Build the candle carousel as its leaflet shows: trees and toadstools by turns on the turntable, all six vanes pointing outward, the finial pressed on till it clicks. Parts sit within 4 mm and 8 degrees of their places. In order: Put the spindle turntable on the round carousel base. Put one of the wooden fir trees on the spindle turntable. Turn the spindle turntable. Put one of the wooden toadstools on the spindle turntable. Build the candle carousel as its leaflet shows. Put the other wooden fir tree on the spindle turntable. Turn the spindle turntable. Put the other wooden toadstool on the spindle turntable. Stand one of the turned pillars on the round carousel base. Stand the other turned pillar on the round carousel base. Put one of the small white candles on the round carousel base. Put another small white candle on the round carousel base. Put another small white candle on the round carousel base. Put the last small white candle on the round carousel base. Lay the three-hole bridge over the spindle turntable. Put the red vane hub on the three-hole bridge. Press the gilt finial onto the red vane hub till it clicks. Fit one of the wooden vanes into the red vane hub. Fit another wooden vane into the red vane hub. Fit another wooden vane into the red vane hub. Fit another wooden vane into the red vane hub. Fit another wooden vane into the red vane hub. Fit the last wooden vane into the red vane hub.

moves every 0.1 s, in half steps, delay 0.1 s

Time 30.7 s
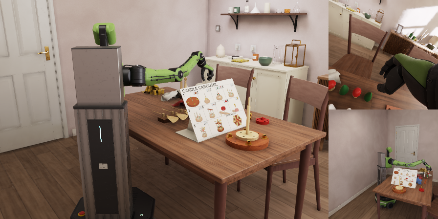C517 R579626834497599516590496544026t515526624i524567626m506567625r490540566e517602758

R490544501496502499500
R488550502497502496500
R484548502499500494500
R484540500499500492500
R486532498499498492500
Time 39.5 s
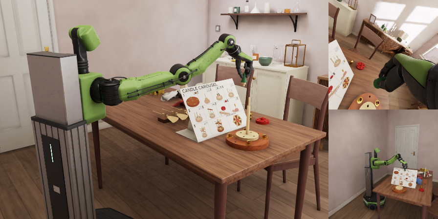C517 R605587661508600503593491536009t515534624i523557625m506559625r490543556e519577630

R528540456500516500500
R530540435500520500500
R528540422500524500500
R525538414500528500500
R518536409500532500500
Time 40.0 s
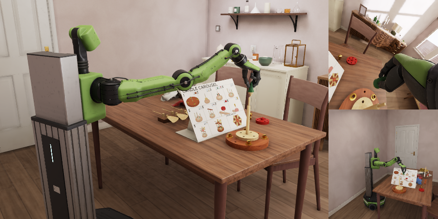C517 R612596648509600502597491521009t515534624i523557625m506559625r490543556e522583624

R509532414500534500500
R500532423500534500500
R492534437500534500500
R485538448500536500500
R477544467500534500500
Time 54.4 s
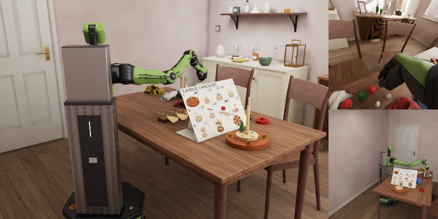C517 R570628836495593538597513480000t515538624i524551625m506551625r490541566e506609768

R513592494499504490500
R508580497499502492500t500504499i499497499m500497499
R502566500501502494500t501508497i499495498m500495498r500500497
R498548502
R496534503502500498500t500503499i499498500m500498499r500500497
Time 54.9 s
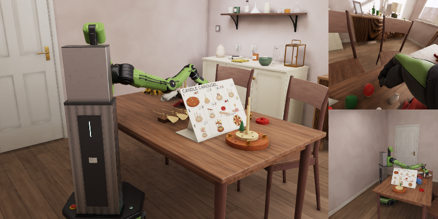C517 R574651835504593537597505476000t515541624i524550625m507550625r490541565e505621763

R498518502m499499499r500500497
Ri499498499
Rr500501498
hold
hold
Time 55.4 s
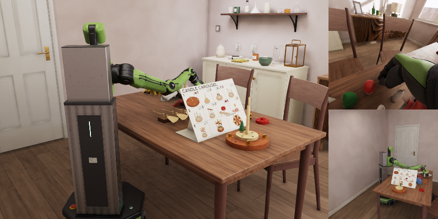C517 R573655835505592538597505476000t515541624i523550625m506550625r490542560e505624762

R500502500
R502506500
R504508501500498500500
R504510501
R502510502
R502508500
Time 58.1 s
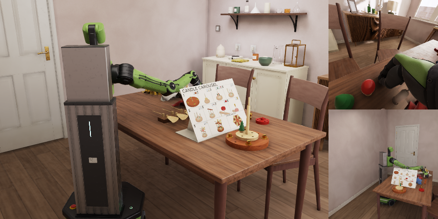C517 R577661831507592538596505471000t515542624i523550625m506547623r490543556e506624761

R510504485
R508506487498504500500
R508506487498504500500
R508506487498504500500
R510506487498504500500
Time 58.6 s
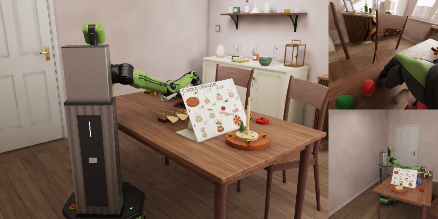C517 R579661829508592538595505468000t515542624i523550625m506547623r490543556e506624760

R510506487498506500500
R510504485
R508504487498504500500
hold
hold
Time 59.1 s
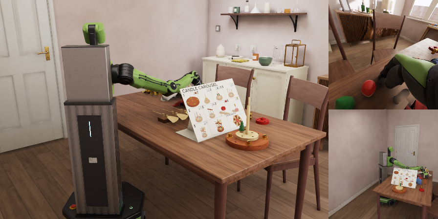C517 R581661826509592537593505464000t515542624i523550625m506547623r490543556e507624759

hold
R503506494500502500500
R505506491
R507506491498502500500
R507506491498502500500
hold
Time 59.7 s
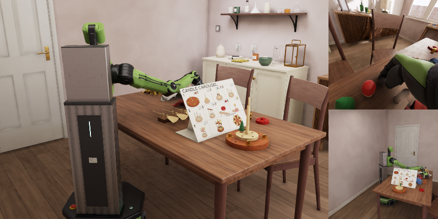C517 R581661826510592537593505463000t515542624i523550625m506547623r490543556e507624758

hold
R502504498
R500500500500500500500
R498496502500498500500
R497490504
R497482504t501511496
R496478503
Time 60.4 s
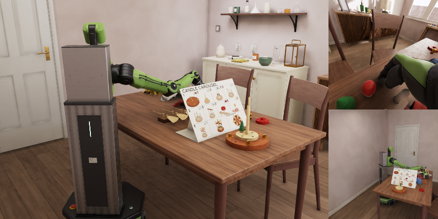C517 R581660826510592537593505464000t515542623i523550625m506548624r490543556e507624758

R500476502
R500478500
R500486500
hold
Rt500503499i500498499m500499500r500501498
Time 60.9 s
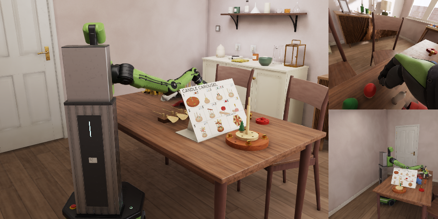C517 R581655826510592537593505464000t515542623i523550625m506548624r490543556e508622759

Rm501500500r500500501
Rt500503499r500499503
Rt500503499i500499499m500499500
R500494500t500500499i500501500m499502500r500499503
R500484500t500492500i501509501m500510501r500499504
R498470500500498500500t499482501i501518501m500516501r500499506
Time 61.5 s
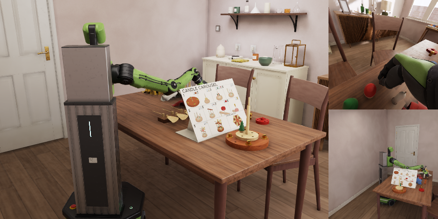C517 R581654826510592537593505464000t515541624i524551625m506550625r490542559e508622759

R498456500498498500500t500481501i500517500m500520500r500499505
R498456502496492501500i499514500m500514500r500499504
R499470504492484499500
R495484509488478498500i500503500
R494488513485474496500
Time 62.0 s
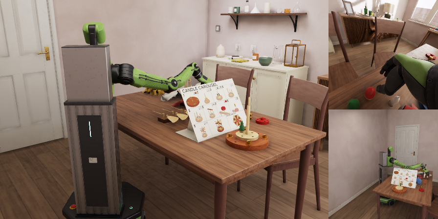C517 R580645827508594535595504470035t515522624i524572626m506572625r490540566e509619760

R492488515485470496500
R490490517485470496500
R489494520485470496500
R489496520485470494500
R487500520485472494500
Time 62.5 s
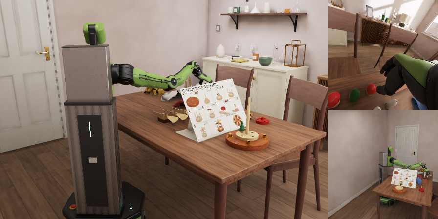C517 R578643830504597523600497496037t515521624i524573626m506573625r490540566e508616763

R486502518487474496500
R486506516488478498500
R488510514490480497500
R489514510490484497500
R491514507492490499500
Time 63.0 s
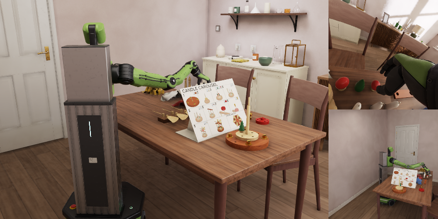C517 R575644834504599512598494519037t515521624i524573626m506573625r490540566e506616765

R495512505496494501500
hold
hold
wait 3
R500510498
R502520498
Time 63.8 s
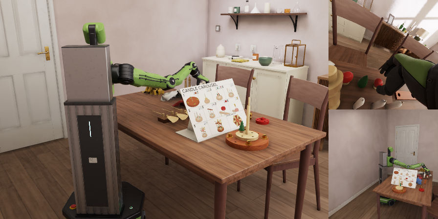C517 R573647835503600508597495525037t515521624i524573626m506573625r490540566e505616766

R502528498
R500528500500500500500
R500522500
R500516500
R500510500
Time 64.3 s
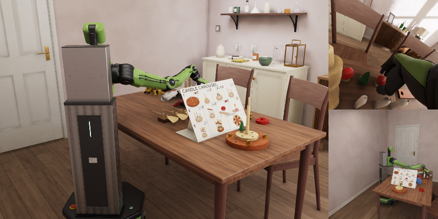C517 R574653835503600508597495524037t515521624i524573626m506573625r490540566e505618766

hold
hold
hold
Rt500506500i500494500m500495500
hold
Ri500493500m500495500
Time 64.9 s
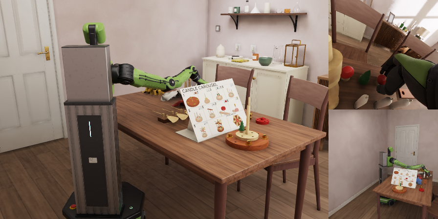C517 R574654835503600508597495524031t515524624i524569626m506570625r490540566e505619766

Rt500501500m500495500
Rt500499500i500499499m500494500
Rt500503499i499496499m500499499
Rt501509498i499495499m500499499r500500498
Rt501510498r500500497
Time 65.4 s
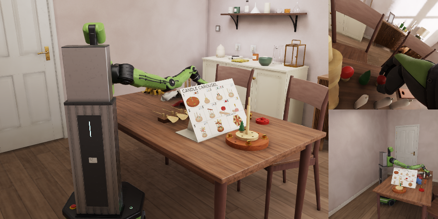C517 R574654835503600508597495524026t515524624i524566626m506566625r490540566e505619766

Rm500498499r500500497
Rm500497499r500500497
Ri499494499r500500497
Rr500500497
Rr500500497
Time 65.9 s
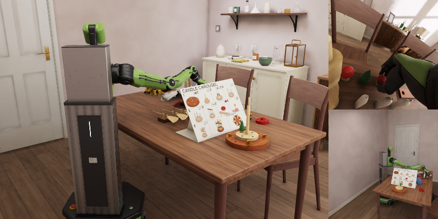C517 R574654835503600508597495524026t515525624i524566626m506567625r490540561e505619766

R498494498r500501497
R498484498
R500474500t501509498i499494498r500501498
R500468500r500501499
R500474498r500501499
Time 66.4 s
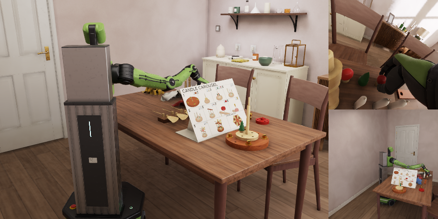C517 R574650835503600508597495524025t515525624i524565626m506566625r490541557e505617766

Rm500496498r500501499
R500498500
Rt501510498r500501499
Rm500497499
hold
hold
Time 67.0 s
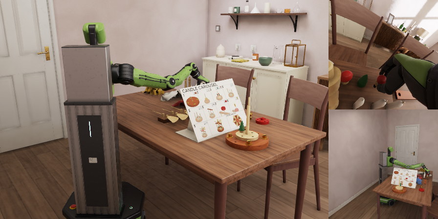C517 R574648835503600508597495524025t515525624i524565626m506566625r490543556e505617766

R498482500500498500500
R496464503
R496446501500496500500
R494434501500496500500
R492418499500494500500
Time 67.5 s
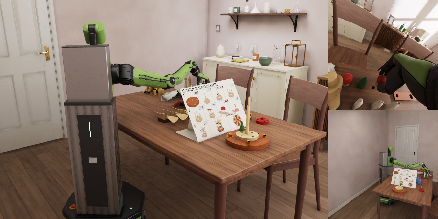C517 R573642835503600508596495526025t515525624i524565626m506566625r490543555e506614767

R489408495500494502500
R489400493500490502500
R491398493500486502500
R493396495500482502500
R495398495502478502500
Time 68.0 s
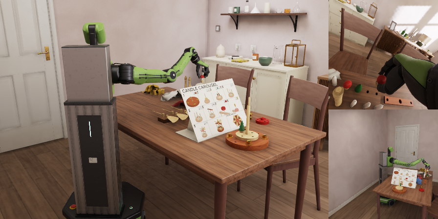C517 R571617834501600509594496534025t515525624i524565626m506566625r490543555e507604769

R495400493500474502500
R492406489500472502500
R490416487500474502500
R488428487502478502500
R488444489500482502500
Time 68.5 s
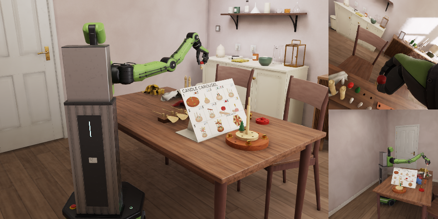C517 R569592832497600509584497554025t515525624i524565626m506566625r490543555e507585770

R489460491500486500500
R493478495500492500500
hold
hold
hold
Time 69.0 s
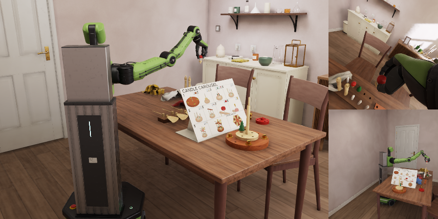C517 R567583830495599510578497563025t515525624i524565626m506566625r490543555e506577769

hold
B501500499
B499500494
B496500485
B493500473
R501496494 B491500462
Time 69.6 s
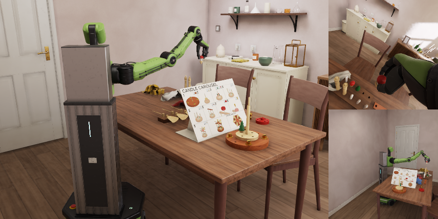C517 R569583827496599509579498561025t515525624i524565626m506566625r490543555e508577767

R503498496 B488501452
B486501443
R501498496 B484501436
B482501431
B480501425
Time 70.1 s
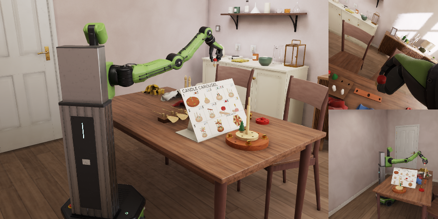C517 R589583786498599510589498546025t515525624i524565626m506566625r490543555e517577739

R498498498 B479501421
B479502419
B480502419
B480502421
B481502426
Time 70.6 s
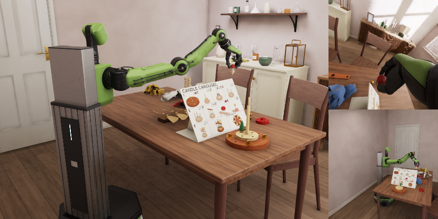C517 R604583709501599511599498515025t515525624i524565626m506566625r490543555e521577684

B482501430
B483501436
B485501443
B488501451
R501500504 B490501461
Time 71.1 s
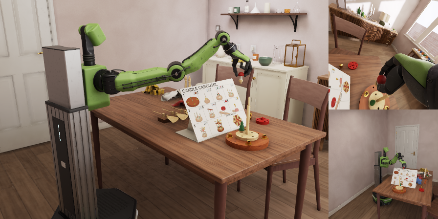C517 R600583656503599510600498493025t515525624i524565626m506566625r490543555e514577653

B492501472
R499500506 B495500483
R499500506
hold
hold
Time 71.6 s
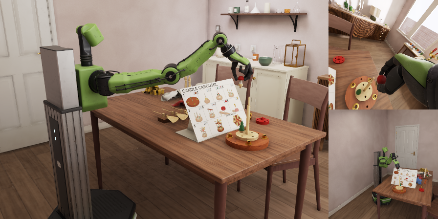C517 R594583634504599510599497484025t515525624i524565626m506566625r490543555e509577640

hold
hold
hold
hold
R503512508500506500500
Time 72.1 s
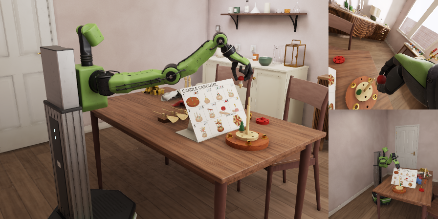C517 R594583635504599510599498484025t515525624i524565626m506566625r490543555e509577640

R506528513500512500500
R511546509500518500500
R514558496500524500500
R514572472500530498500
R516582451500532498500
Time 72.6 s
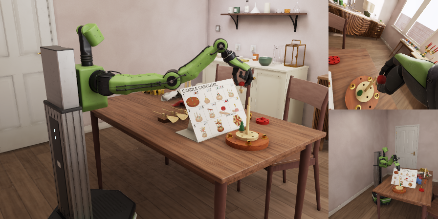C517 R597594635506599509595497469025t515525624i524565626m506566625r490543555e510589640

R514588442500534500500
R509590446500534500500
R504596469500532500500
R499602496500530498500
R495598521500522498500
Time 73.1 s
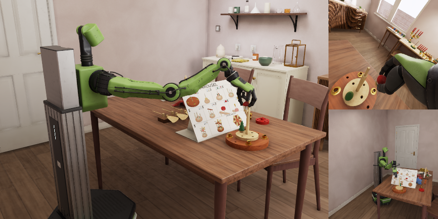C517 R600616624508599507583497444025t515525624i524565626m506566625r490543555e509600634

R492592531500516500500
R492578529500510500500
R493566523500508500500
R494550515
R497534508500502500500
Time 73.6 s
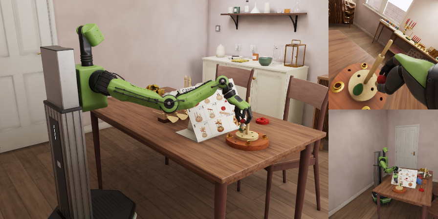C517 R598640630510599506573496432025t515525624i524565626m506566625r490543555e505618635

R498516502500502500500
R500504500
R500500500
hold
hold
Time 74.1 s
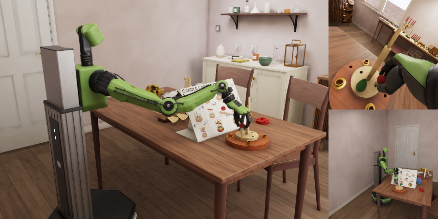C517 R598643631510599506573497432025t515525624i524565626m506566625r490543555e504619635

R500500500
R500504498
R502506498
R500506498
R500506500
R500508500
R500508500
